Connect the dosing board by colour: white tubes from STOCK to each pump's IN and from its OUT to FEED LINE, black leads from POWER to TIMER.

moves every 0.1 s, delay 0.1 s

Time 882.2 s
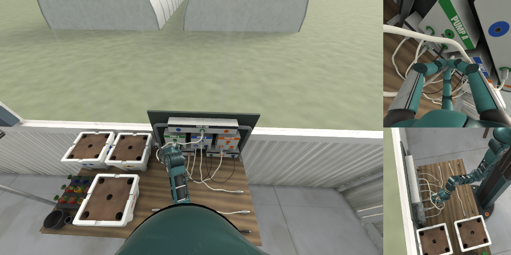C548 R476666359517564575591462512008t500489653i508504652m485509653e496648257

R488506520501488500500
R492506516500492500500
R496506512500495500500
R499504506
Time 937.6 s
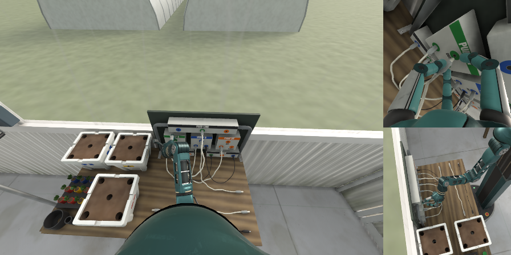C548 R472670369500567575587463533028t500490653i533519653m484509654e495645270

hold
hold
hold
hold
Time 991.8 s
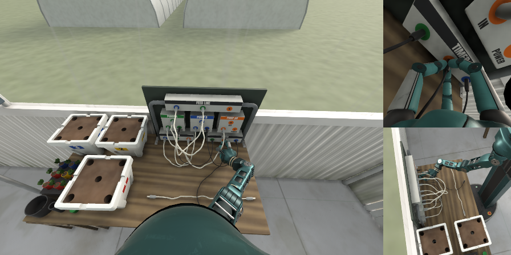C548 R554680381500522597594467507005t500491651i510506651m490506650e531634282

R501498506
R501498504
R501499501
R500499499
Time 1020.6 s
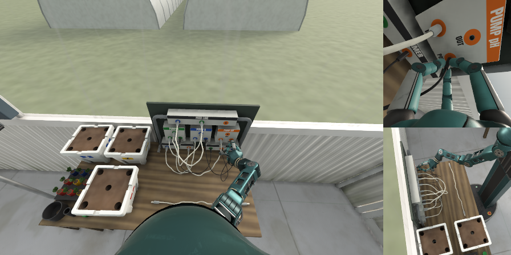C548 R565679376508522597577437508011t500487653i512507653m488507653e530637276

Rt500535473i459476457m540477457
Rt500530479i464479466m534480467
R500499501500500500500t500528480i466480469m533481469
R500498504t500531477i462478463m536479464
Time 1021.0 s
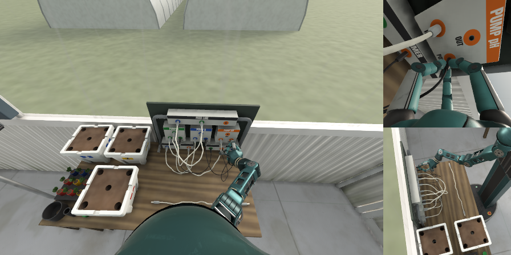C548 R565678377508522597577437508006t500489651i510506651m490506651e530636276

R500498506
R500498508
R500498510t500534474i460476457m539477458
R500499512t500537470i457475451m542476452
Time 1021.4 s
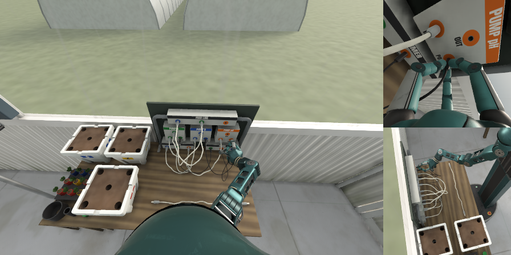C548 R565678378508523597577437508006t500489651i510506651m491505651e530636278

R500498512
R500497512
R500497515
R501497517
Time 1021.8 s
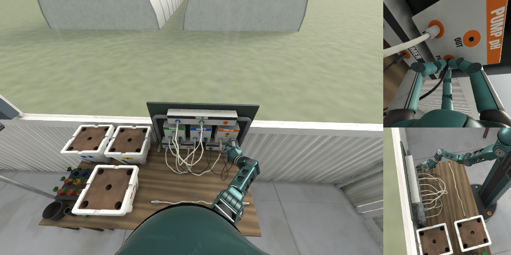C548 R565678380508523597578438508005t500489651i510506651m491505651e531635280

hold
hold
hold
R500497513
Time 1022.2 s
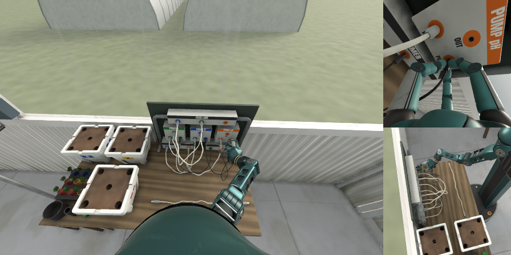C548 R565678380508523597578438508005t500489651i510506650m490506651e532634281

R500498510
R500498507
R500498504
R499498501
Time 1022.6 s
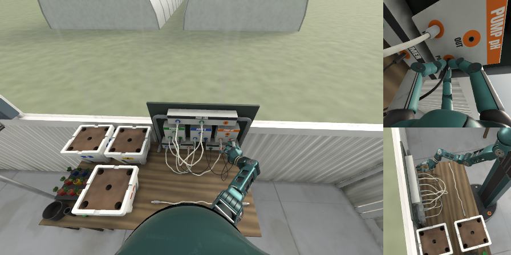C548 R565678379508523597578437508005t500489651i510506651m490506651e531635278

R499499499
R499499498
hold
hold
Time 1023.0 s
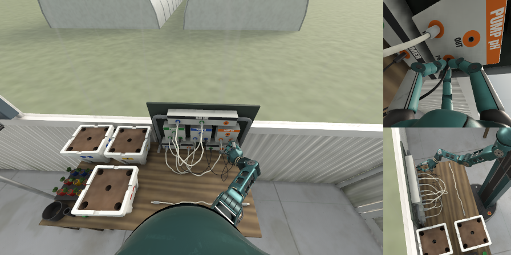C548 R565678377509522597577437508005t500489651i510506651m491505651e530636276

Rt500530478i464479466m535480466
Rt500511494i486492491m514492491
Rt500499500i500500501m500500501
Rt500499500i501500500m499500500
Rt500499500i501501500m499501500
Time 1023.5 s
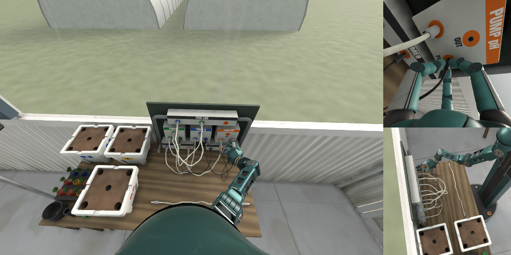C548 R565678377508522597577437508009t500487652i511507652m489506652e530636277

Rt500499499i501501499m499501499
Rt500496499i504502499m496502499
Rt500494500i505503500m495503500
hold
Rt500497501
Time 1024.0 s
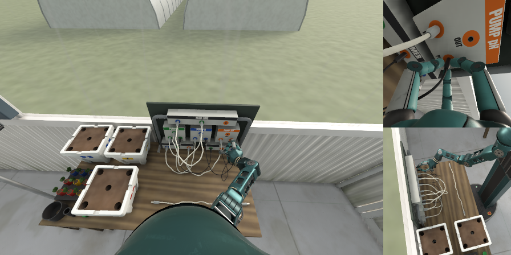C548 R565678377508522597577437508017t500483651i515509651m485508651e530636276

Rt500499501i501501501
R499497495
R498492489498500500500
R495486484496500499500
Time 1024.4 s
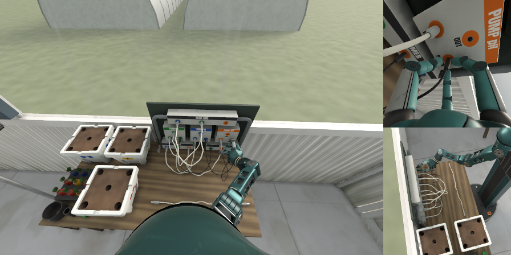C548 R565677376508522597577437508024t500480652i518510652m483510652e530637275

R491482480495500499500
R486481476495500499500
R481481473497500498500
R475481470500498497500
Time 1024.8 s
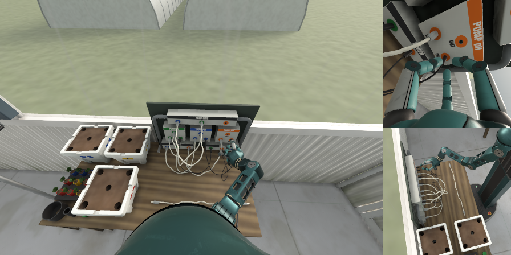C548 R562672369509528596577437512024t500480652i518510653m483510652e523642268

R471482468502497497500
R468485468504496497500
R467487469506495497500
R471490473506496497500
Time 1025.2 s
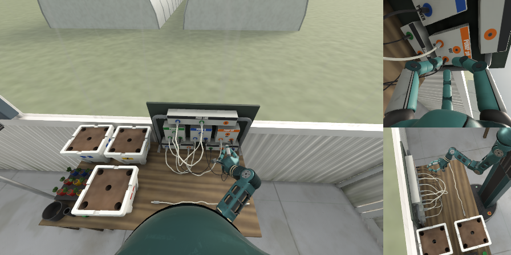C548 R549663354507528596573433514024t500480652i518510653m483510652e511648256

R478494479506497497500
R488497489
R497499497501499500500
R501500501
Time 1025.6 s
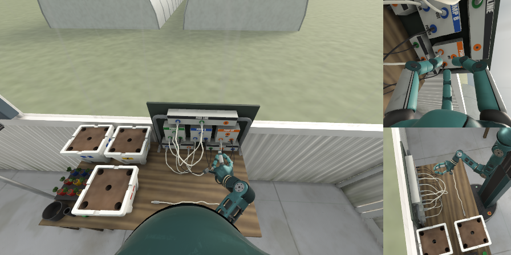C548 R539660345503520598570430512024t500480652i518510653m483510652e502649247

hold
hold
hold
R500498500
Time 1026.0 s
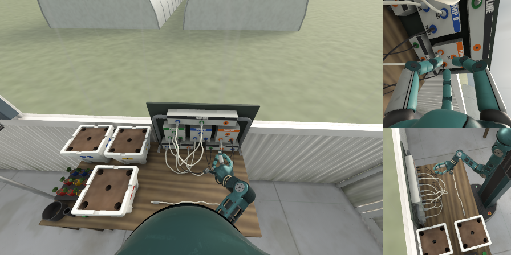C548 R539660345503520598570430513024t500480652i518510653m483510652e502649246

R500492500e500492500
R500483500e500483500
R500477500e500479500
R500476500e500479500
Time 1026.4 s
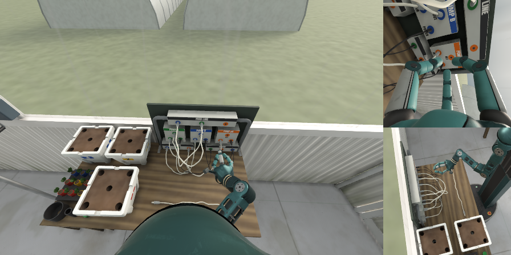C548 R539659345503520598570430513024t500480652i518510653m483510652e503649247

R499477500e500479500
R499478500e500479500
R500482500e499479499
R500489500e499482499
